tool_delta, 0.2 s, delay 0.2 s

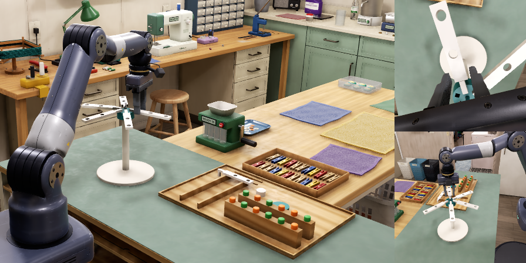R -166 624 1872, 1 100 -1, -32 -1 -95, 34. Base. Camera 869, 1 35 94, 100 -4 0

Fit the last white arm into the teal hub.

R501499488500500500501 B500500500
